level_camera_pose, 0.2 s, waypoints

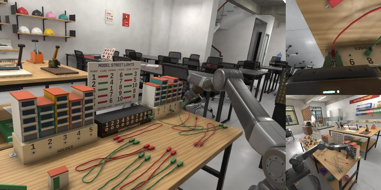R 317 416 1314, -36 86 35, -69 0 -72, 12. Base. Camera 466, 2 26 97, 100 -8 0
R579604579464586535431500428012 B500500500

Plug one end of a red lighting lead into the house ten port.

R577604580463586535430500428000
